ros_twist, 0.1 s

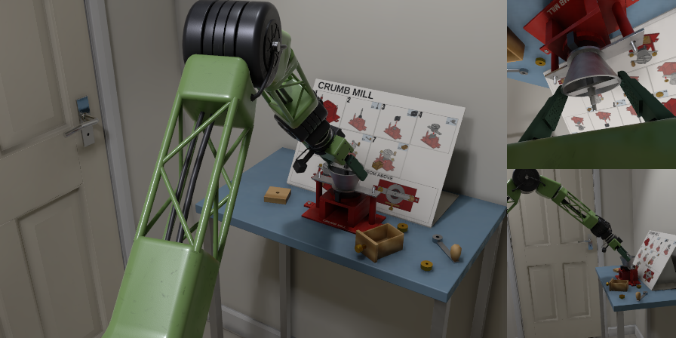R 1075 -14 135, 57 -30 -76, 46 89 0, 88. Base. Camera -266 -352 832, 82 36 -45, 39 -92 -3

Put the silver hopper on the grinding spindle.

twist: {linear: {x: 0.000, y: 0.000, z: 0.000}, angular: {x: 0.02, y: -0.03, z: -0.01}}
gripper: {position: 0.099}
cmd_vel: {linear: {x: 0.000, y: 0.000}, angular: {z: 0.00}}
